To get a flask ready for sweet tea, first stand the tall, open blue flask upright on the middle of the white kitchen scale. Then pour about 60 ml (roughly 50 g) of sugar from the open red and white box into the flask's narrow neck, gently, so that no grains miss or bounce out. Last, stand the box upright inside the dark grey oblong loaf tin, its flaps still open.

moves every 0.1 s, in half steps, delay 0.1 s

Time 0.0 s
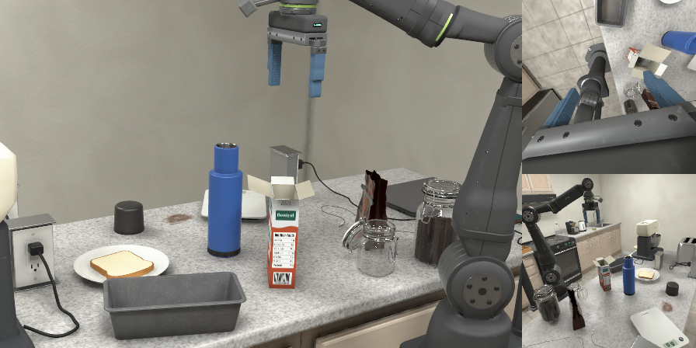C517 R518552558500600500445500583110

hold
R500504506498500501500
R499508517497498503500
R494518536494498508500
R491530558490498513500
R490538574486496517500
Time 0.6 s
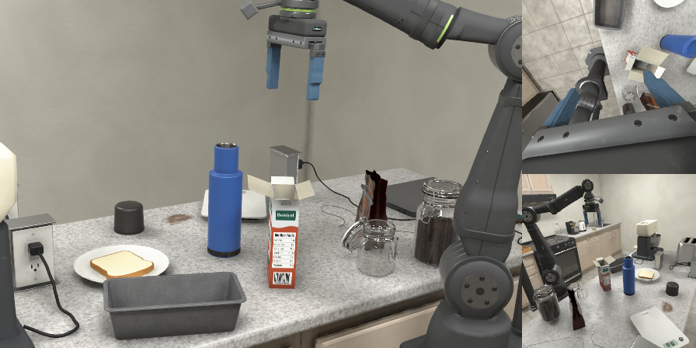C517 R517556565494600495444501583110

R488542584484494519500
R486544591483494520500
R487546593483494520500
R488544590484494519500
R486544591486496520500
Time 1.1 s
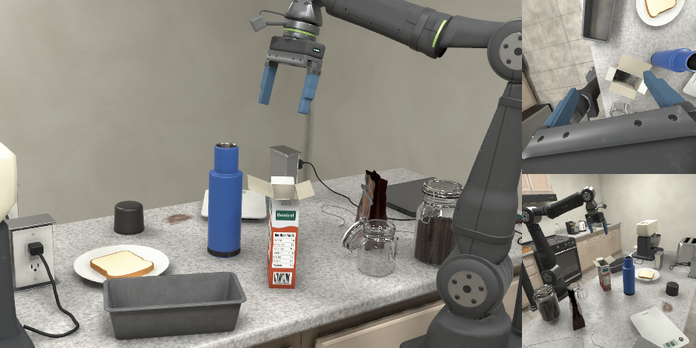C517 R513568589478595478438504579110

R488544590484496522500
R487546593483494520500
R486546588483494520500
R486548591483494520500
R487546585483496520500
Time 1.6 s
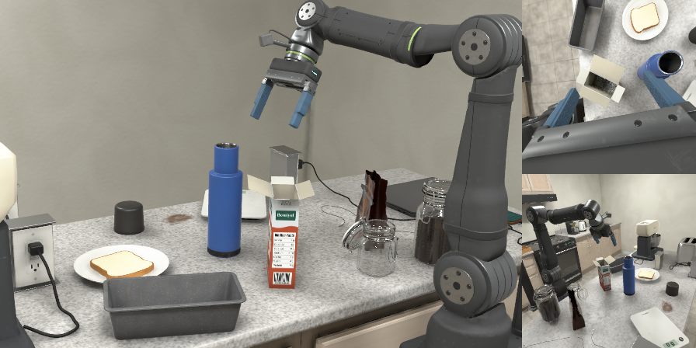C517 R510580614462584461434504575110

R484548585483496520500
R485550584483494523500
R482554584483494523500
R480558581480494523500
R476562576478494524500
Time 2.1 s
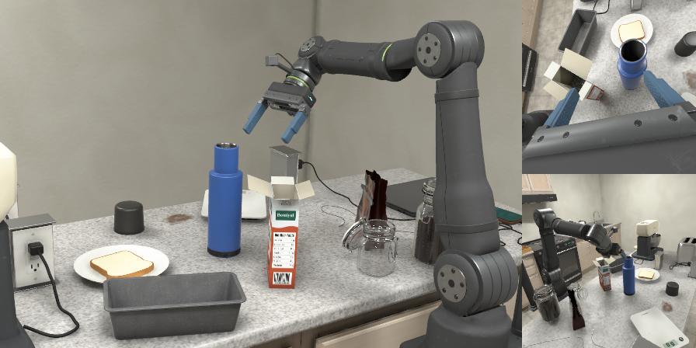C517 R505594637449566446429503570110

R473566558480494523500
R471566533481494521500
R474554512486496517500
R480538499491498511500
R489518491497500505500
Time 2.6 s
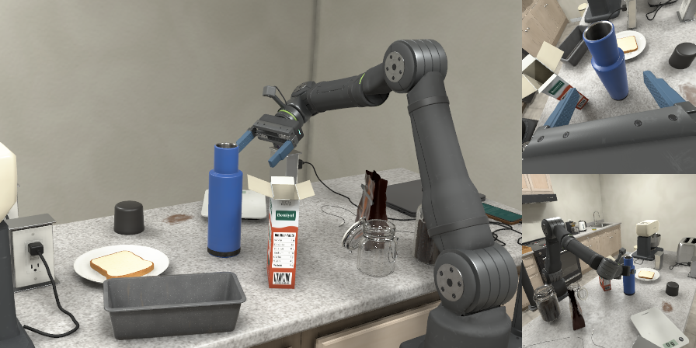C517 R499609645442548434425500566110

hold
R499500498500500500500
R500500500
hold
R496502495
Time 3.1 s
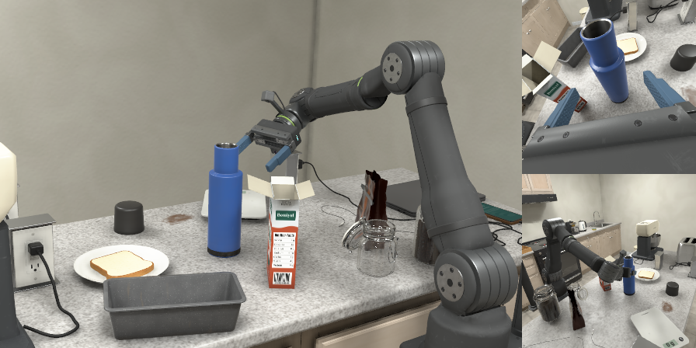C517 R498610644441547434425500566110

R488510489
R477520473
R463530458
R455534451
R454536450
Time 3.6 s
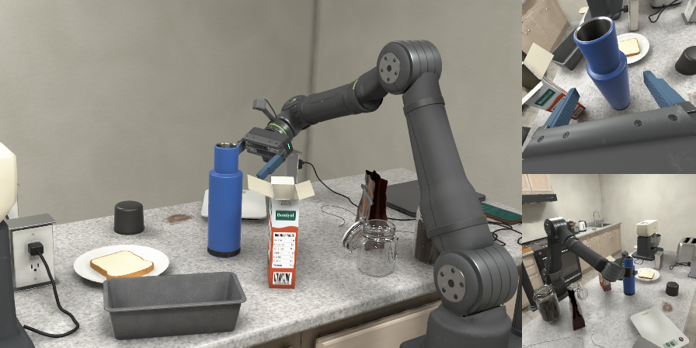C517 R490616636441547434425500566110

R462532456
R471524467500500500484
R480516477
R490508488
R496502495
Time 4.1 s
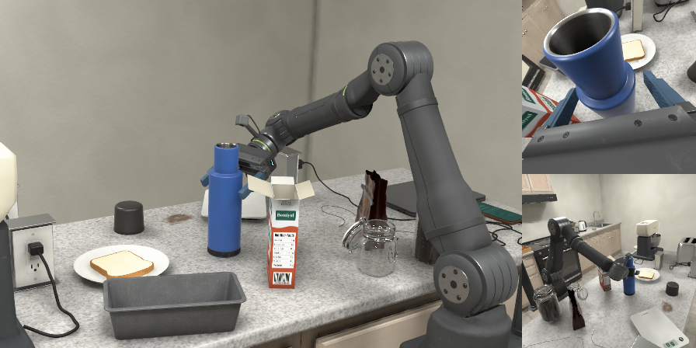C517 R483622628442547434425500566110

hold
R500500500500500500460
R500500500500500500460
R500500500500500500460
R500500500500500500490
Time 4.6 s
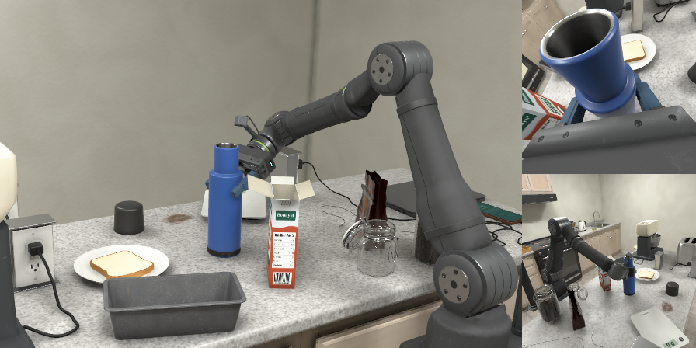C517 R483622628442547434425500566071

R500500500500500500490
R500500500500500500490
hold
hold
hold
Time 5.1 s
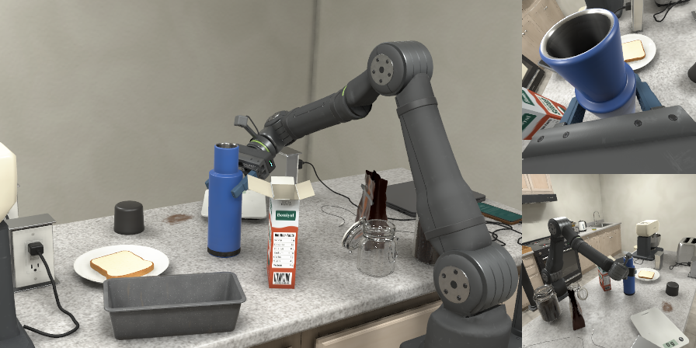C517 R483622628442547434425500566072

hold
R500496500
R500488500
R501468502
R501452507500504500500
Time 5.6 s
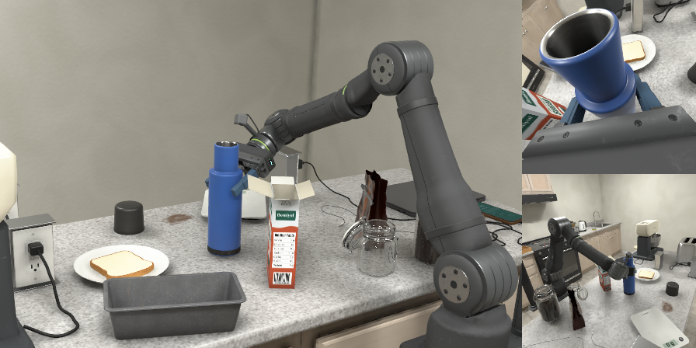C517 R483619628442547434425500566072

R501444528500516500500
R499446554501528502500
R499462567500534503500
R499474572498538501500
R500486571500538500500
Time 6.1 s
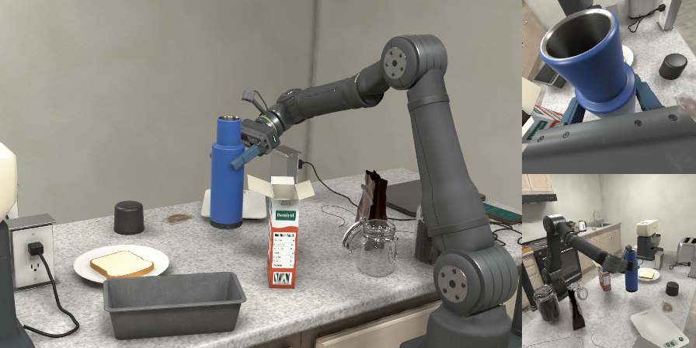C517 R483608642427547450444500583071

R500490574500540500500
R501494575500540500500
R501496575500540500500
R501498575500540500500
R503500574500538500500
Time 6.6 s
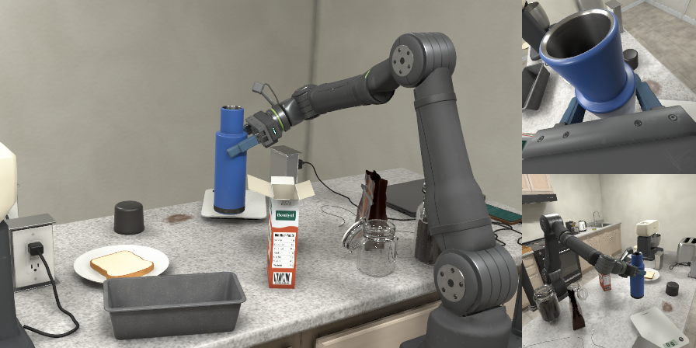C517 R483607662414547480477500597072

R504500575500540500500
R503500574500540500500
R503500574500540500500
R504502575500540500500
R504504575500540500500
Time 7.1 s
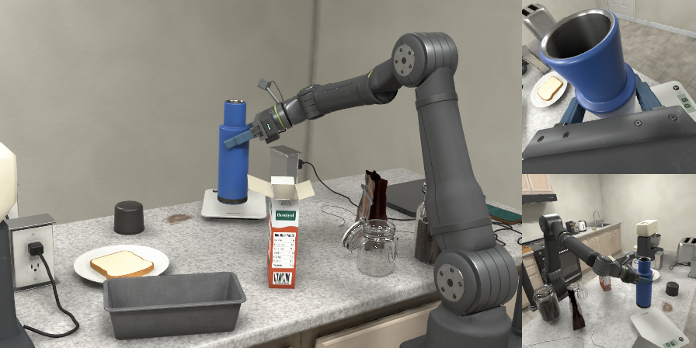C517 R484607682413547512513500599072

R503508574500538500500
R503512571500538500500
R505516570500538500500
R505528561500534500500
R505536549500526500500
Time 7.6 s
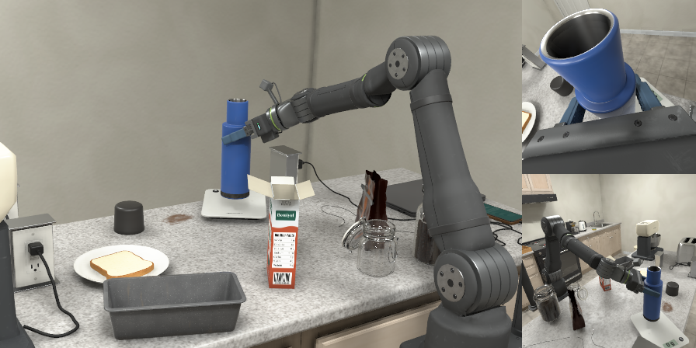C517 R486611701422547541546500589072

R502536527500516500500
R501530510
R500518500
R500510500
hold
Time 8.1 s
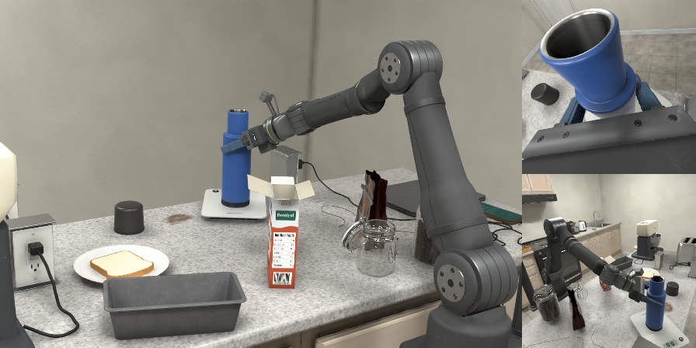C517 R486618705425547546552500585072

hold
R500502500500500500529
hold
hold
hold
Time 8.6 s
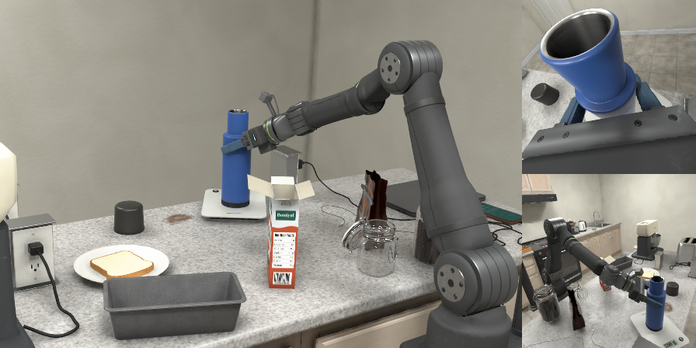C517 R486618705425547546552500585084

hold
hold
hold
hold
R506496498
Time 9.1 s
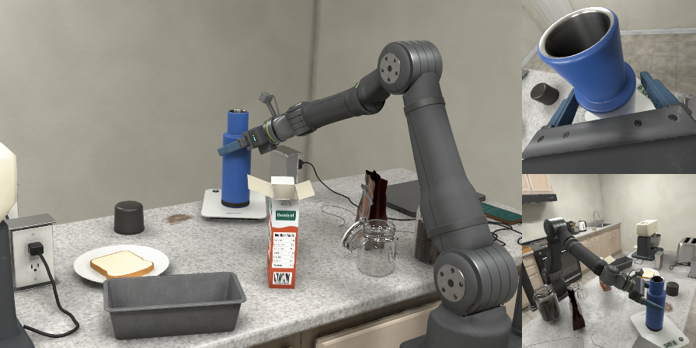C517 R486618705425547546552500585101

R512492492
R525484483
R539476475
R549462455497500500500
R548456433492498499500
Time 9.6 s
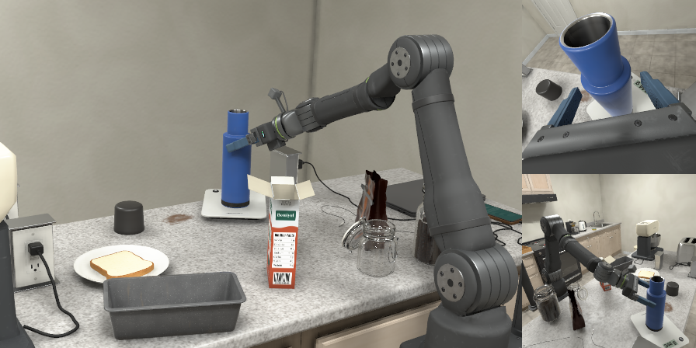C517 R494612699425547546552501585101

R531454413485498497500
R513458402479500494500
R498462393477502491500
R491466394477502488500
R488468397478504484500
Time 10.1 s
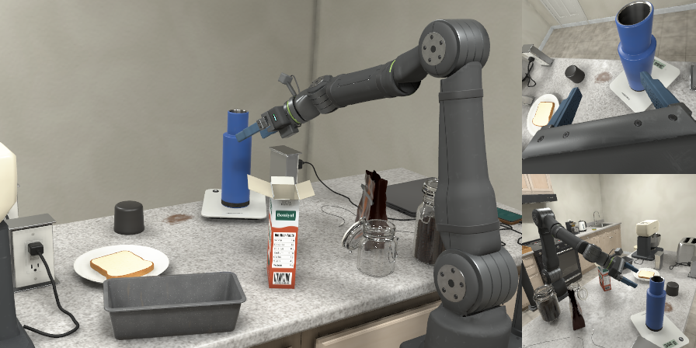C517 R497601673428558537553513584101

R489470401480508483500
R489472404482510482500
R489474401483512480500
R492480402486516478500
R497484402489518475500
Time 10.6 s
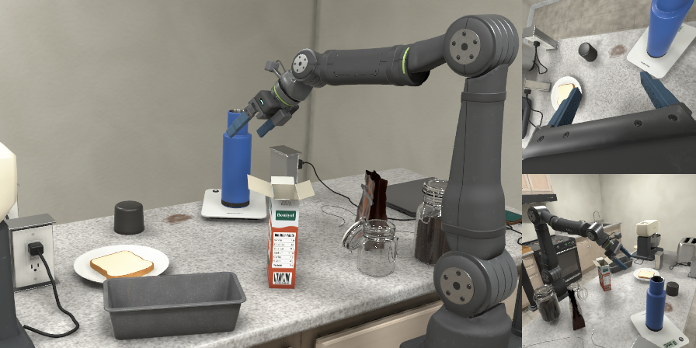C517 R495594646444575534565515575101

R502488398493522474500
R508492396499526474500
R513498396503528476500
R520504398507530478500
R525512397513530481500
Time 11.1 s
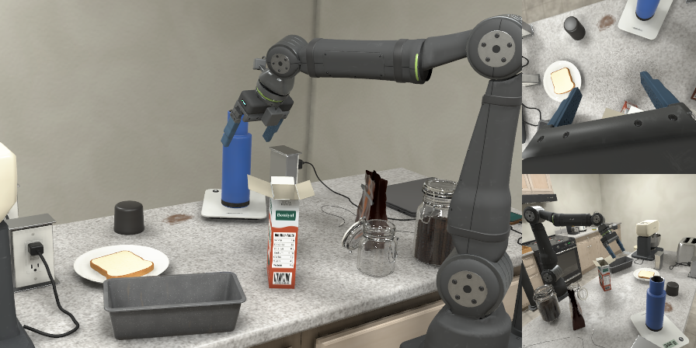C517 R498593618472585545583498556101

R530516397517530486500
R534522402521528490500
R536528403523526493500
R538534404524526498500
R541538409524524500500
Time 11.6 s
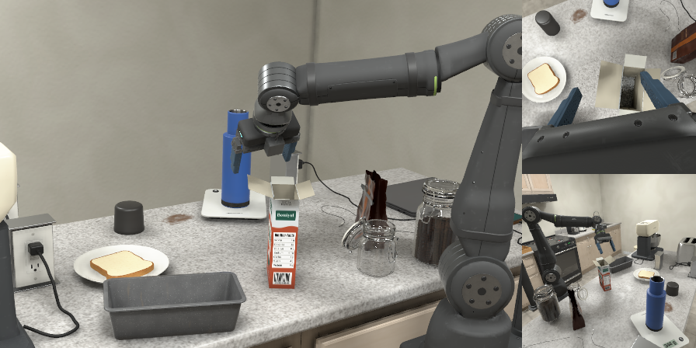C517 R507598592492574566594482530101

R542542414526522506500
R539548419528522511500
R536552432527520516500
R532560449525516520500
R526566481520512520500
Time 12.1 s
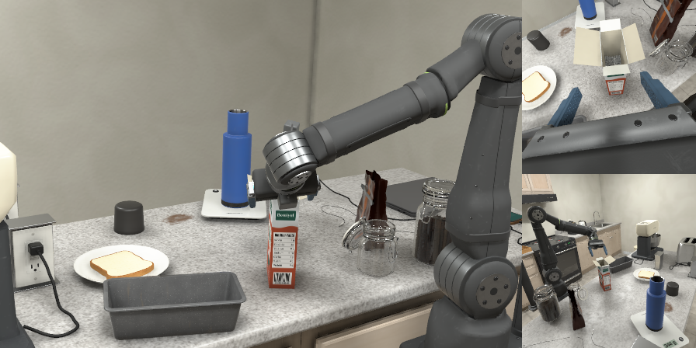C517 R517611572498554584599490508101

R515568505517508517500
R508552519510504512500
R503530519504502507500
R500514513
R498506504500500500500
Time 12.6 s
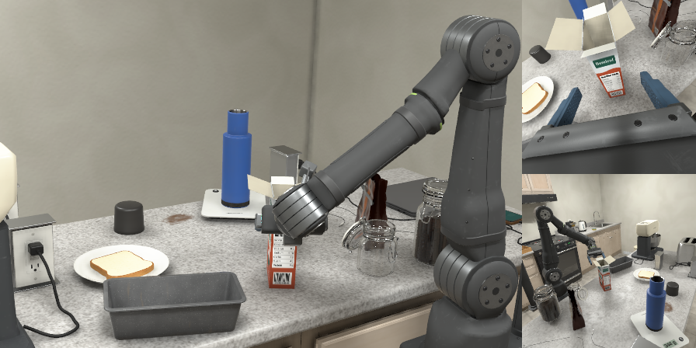C517 R519622575496546589600500504101

hold
hold
R501504510500500500493
R500512524
R497522545
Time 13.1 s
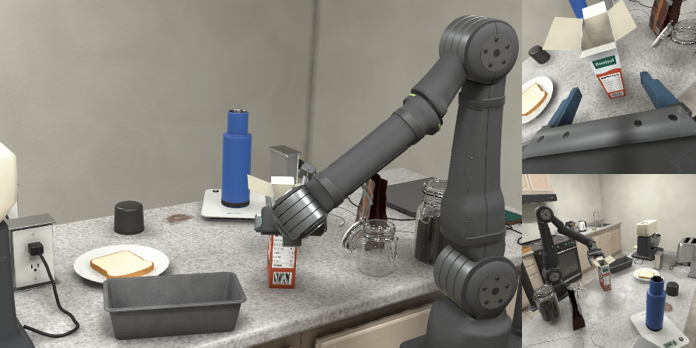C517 R519624578496546589600500504101

R495530562
R495534568
R496534566
R497526552
R499518538500500500492
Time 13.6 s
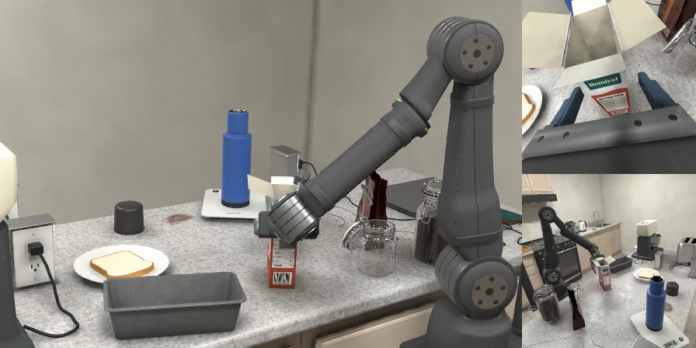C517 R518632594497546589600500504094

R500512524
R499506514500500500492
hold
R500502500500498500493
hold
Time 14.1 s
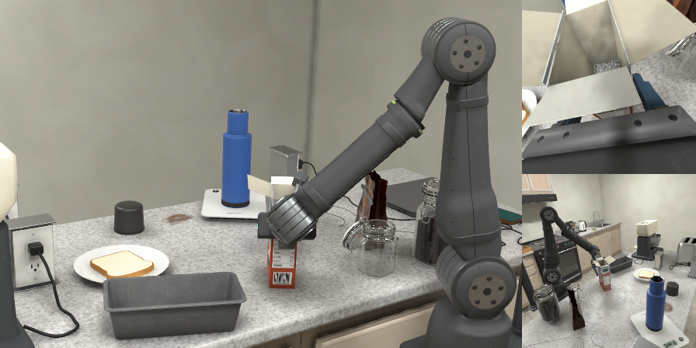C517 R518634598497546589600500504071

R500500500500500500492
hold
R500500500500500500492
hold
R500500500500500500492
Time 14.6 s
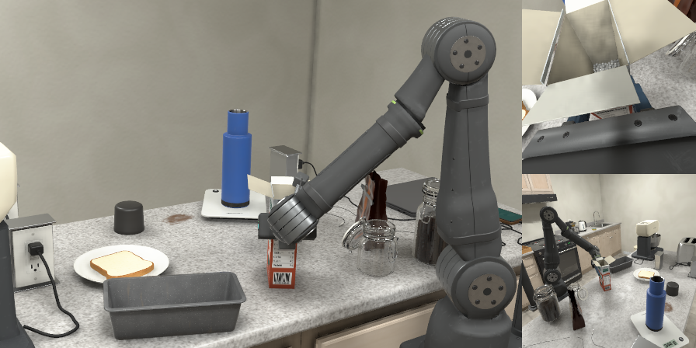C517 R518634598496546589600500504055

hold
R500500500500500500492
hold
R500500500500500500492
hold
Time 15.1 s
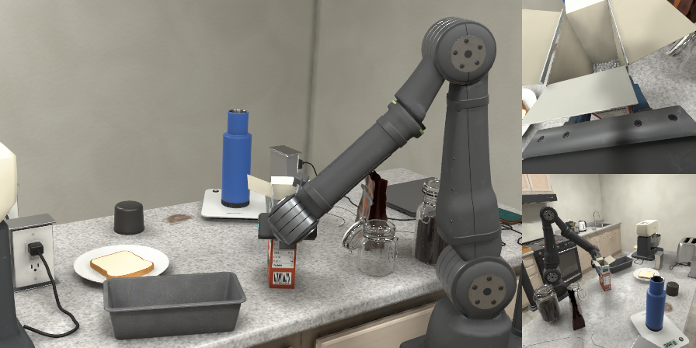C517 R518634598496546589600500504051

hold
hold
R500494500
R500484500
R500464500
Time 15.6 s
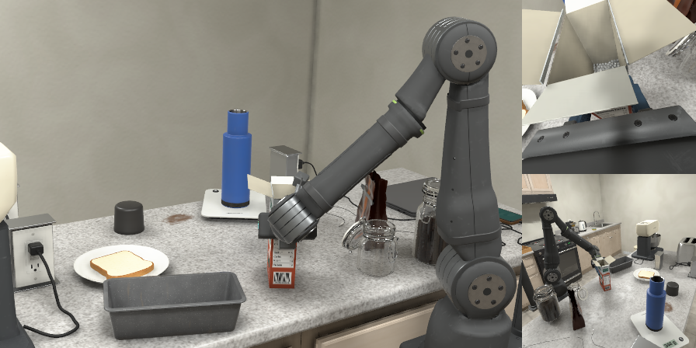C517 R518633598496546589600500504051

R500446503
R503424513500494500500
R506412529499488496500
R515416551496478493500
R515436566494470490500
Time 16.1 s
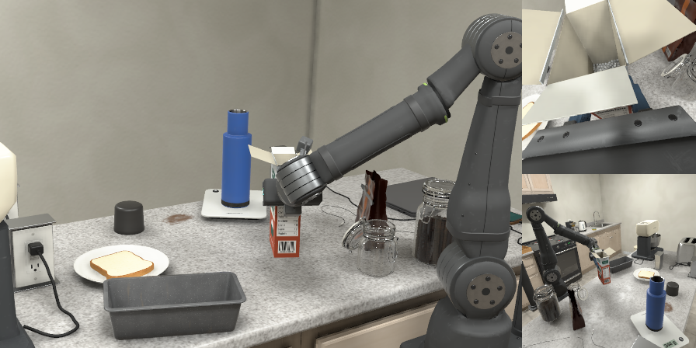C517 R519614604490549587599497514051

R520446578494468487500
R517456581495468485500
R518466579495468485500
R516472574497470487500
R513476568498474489500
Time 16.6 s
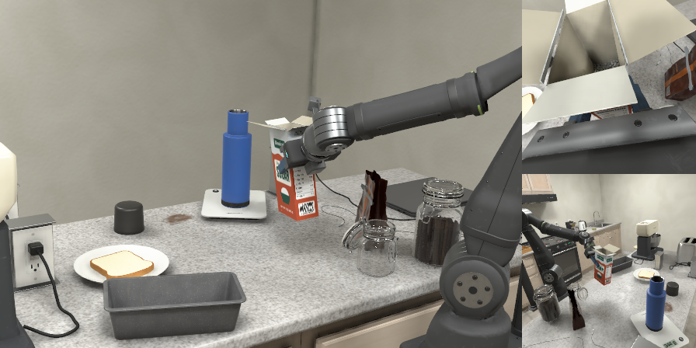C517 R524604625472557577589486543051

R512480563498476489500
R510484560498478489500
R509484556499482490500
R507486554501482492500
R507486552501482492500
